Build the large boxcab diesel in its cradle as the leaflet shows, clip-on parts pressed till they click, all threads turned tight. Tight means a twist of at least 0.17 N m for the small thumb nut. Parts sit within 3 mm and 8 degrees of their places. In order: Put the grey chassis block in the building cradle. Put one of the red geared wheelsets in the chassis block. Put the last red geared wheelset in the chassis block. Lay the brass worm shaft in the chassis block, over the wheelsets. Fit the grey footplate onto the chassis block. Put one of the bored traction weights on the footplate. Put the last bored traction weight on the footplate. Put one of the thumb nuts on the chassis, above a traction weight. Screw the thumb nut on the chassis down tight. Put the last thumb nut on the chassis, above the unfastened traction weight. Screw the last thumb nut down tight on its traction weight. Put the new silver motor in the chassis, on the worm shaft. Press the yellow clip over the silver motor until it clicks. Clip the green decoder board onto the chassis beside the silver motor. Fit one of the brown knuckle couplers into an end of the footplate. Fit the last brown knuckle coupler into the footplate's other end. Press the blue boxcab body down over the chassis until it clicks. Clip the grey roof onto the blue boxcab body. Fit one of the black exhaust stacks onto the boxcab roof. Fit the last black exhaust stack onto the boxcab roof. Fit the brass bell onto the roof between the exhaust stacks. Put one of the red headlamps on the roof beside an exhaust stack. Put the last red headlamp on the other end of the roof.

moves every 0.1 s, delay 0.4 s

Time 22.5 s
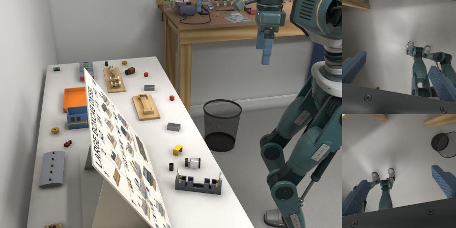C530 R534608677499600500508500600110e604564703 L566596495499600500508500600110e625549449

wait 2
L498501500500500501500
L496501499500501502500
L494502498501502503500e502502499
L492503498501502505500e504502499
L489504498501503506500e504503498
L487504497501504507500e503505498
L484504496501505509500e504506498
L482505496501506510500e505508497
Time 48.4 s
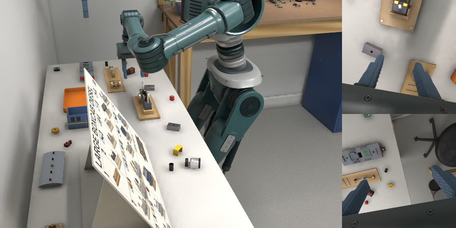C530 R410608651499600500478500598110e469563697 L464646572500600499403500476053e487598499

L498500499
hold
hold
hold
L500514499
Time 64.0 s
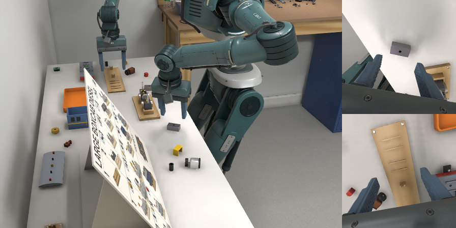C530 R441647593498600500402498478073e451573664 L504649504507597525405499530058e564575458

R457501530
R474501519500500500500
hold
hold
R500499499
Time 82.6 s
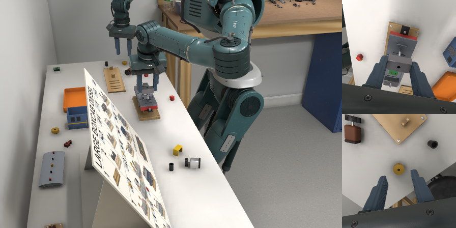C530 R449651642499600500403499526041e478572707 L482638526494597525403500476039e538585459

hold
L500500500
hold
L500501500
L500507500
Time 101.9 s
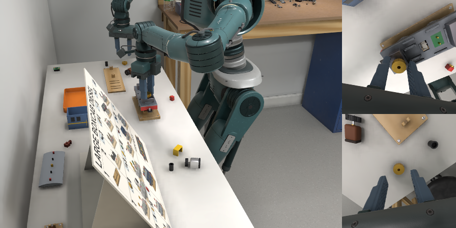C530 R449651642499600500403499525041e478572707 L482644526500600500540500592031e522583463

L500500500500442500500
L500500500500442500500
L500500500500442500500
L500500500499442500500e500502500
L500500500499442500500
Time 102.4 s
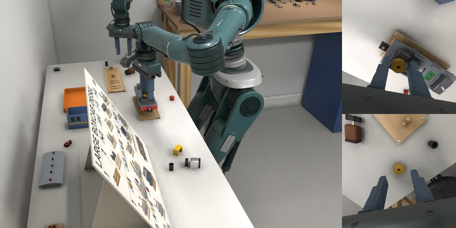C530 R449651642499600500403499525041e478572707 L482644526500600500437500578031e523585463

L500500500500442500500
L500501500500442500500
L500500500500441500500e501502500
L500500500500442500500
L500500500500442500500
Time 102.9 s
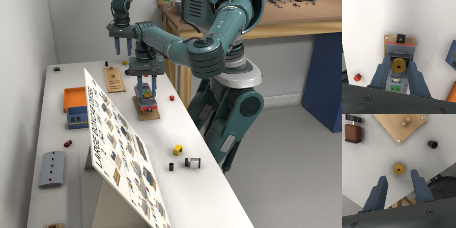C530 R449651642499600500403499525041e478572707 L482643526500600500402500478031e523587463

L500500500500442500500
L500500500500442500500e500502501
L500500500499442500500
L500500500499442500500
L500500500500442500500
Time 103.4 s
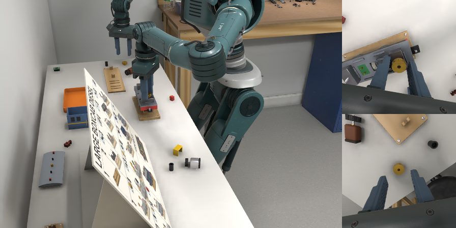C530 R449651642499600500403499525041e478572707 L482644526500600500477500403031e524589464

L500500500500442500500
L500500500500442500500e500502501
L500500500500446500469
L500500500500466500500
hold
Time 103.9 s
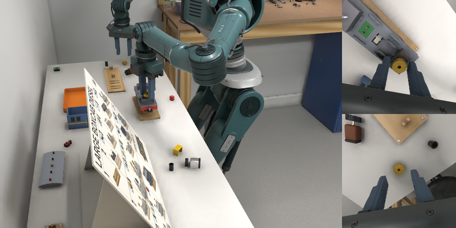C530 R449651642499600500403499525041e478572707 L482644526499600500577500436031e525591464

hold
L500500500500504500500
L500500500500525500500
L500500500500547500500
L500500500500556500500
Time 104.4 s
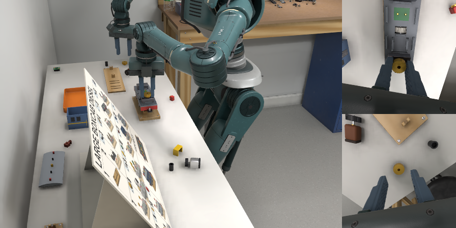C530 R449651642499600500403499525041e478572707 L482644526499600500600501505022e525593464

L500500500500558500500
L500500500500558500500e498493499
L500500500500558500500
L500500500500558500500
L500500500500558500500
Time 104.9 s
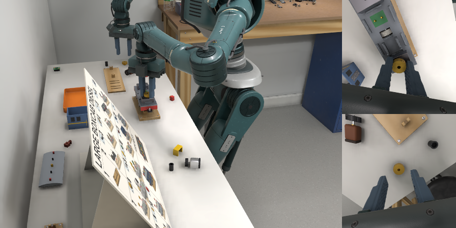C530 R449651642499600500403499525041e478572707 L482644526499600500586501449022e525592464

L500500500500558500500
L500500500500558500500
L500500500500558500500e497492500
L500500500500558500500
L500500500500558500500
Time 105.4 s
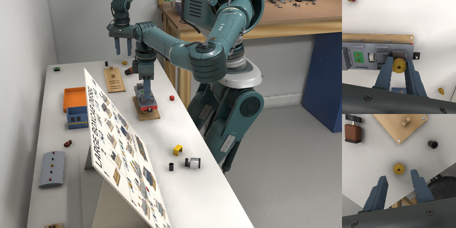C530 R449651642499600500403499525041e478572707 L482644526500600500492500400022e524589463

L500500500500559500500
L500500500500559500500
L500500500500558500500
L500500500500558500500
L500500500500558500500
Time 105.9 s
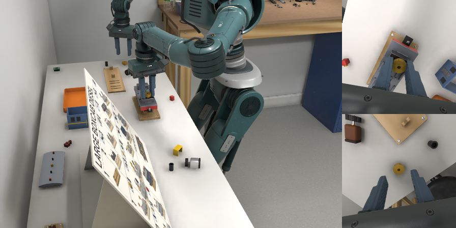C530 R449651642499600500403499525041e478572707 L482644526500600500407500463022e524587463

L500500500500558500500e498494500
L500500500500558500500
L500500500500558499500
L500500500500558499500
L500500500501558500500
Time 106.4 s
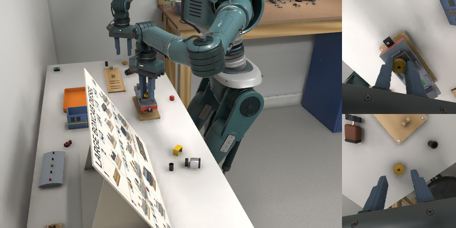C530 R449651642499600500403499525041e478572707 L482644526500600500426500567022e523585463

L500500500500555500500
L500500500500534500500
L500500500500511500500
hold
hold
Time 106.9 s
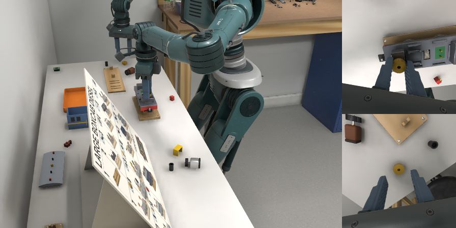C530 R449651642499600500403499525041e478572707 L482644526500600500527500596022e523583463

L500500500500500500510
L500500500500500500509
hold
hold
L500500500500487500500
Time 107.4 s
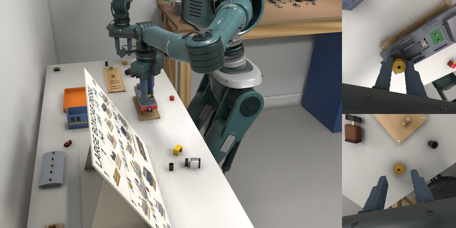C530 R449651642499600500403499525041e478572707 L482644526500600500554501584022e522583463

L500500500500463500500e500500500
L500500500500447500500
L500500500500442500500
L500500500500442500500
L500500500500442500500e500500500
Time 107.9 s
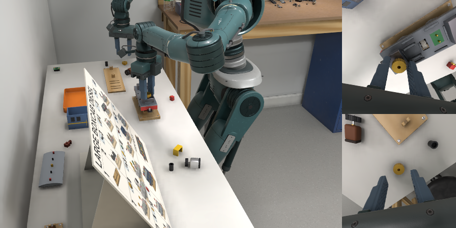C530 R449651642499600500403499525041e478572707 L482644526500600500548501588031e523583463

L500500500500442500500
L500500500500442500500
L500500500500442500500
L500500500500442500500
L500500500500442500500
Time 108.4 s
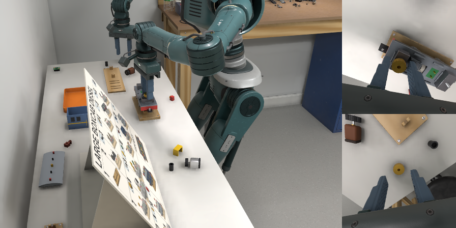C530 R449651642499600500403499525041e478572707 L482644526500600500446500584031e523584463

L500500500500442500500e500501501
L500500500500442500500
L500500500500442500500
L500500500500441500500
L500500500500442500500
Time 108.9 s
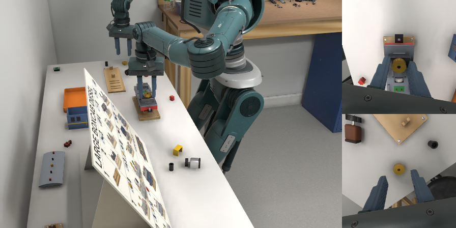C530 R449651642499600500403499525041e478572707 L482644526500600500401500489031e524587463

L500500500500442500500
L500500500499442499500e499502500
L500500500499442500500
L500500500500442500500
L500500500500442500500
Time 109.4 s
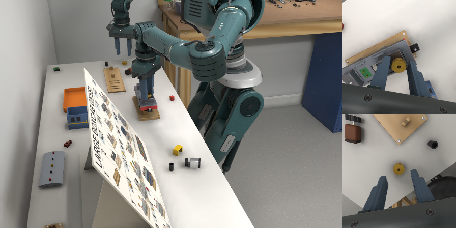C530 R449651642499600500403499525041e478572707 L482644526500600501466500406031e524589463

L500500500500442500500
L500501501500442500500e500502501
L500500500500442500500
L500500500500455500469
L500500500500478499500
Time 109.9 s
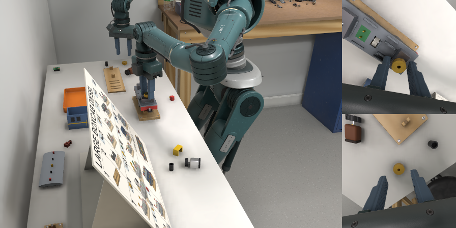C530 R449651641499600500403499525041e478572707 L482644526500600500569500428031e525591464

hold
hold
L500500500500514500500
L500500500500537500500
L500500500500553500500
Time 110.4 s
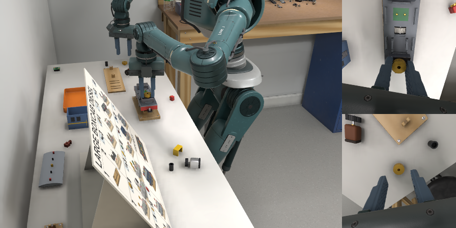C530 R449651642499600500403499525041e478571707 L482644526500600500600500505023e525593464

L500500500500558501500
L500500500500558501500e499493498
L499500500500558500500
R500500500 L499500500500558500500
L500500500500558500500
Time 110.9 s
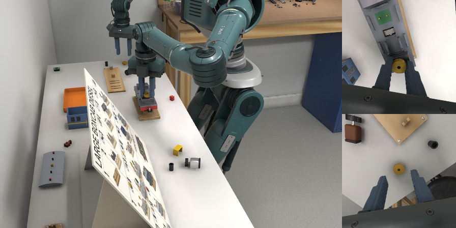C530 R449651642499600500403499525041e478571707 L482644526500600500591500459022e525592464

L500500500501558500500
L500500500501559500500
L500500500500559500500e499492498
L500500500500558500500
L500500500500558500500
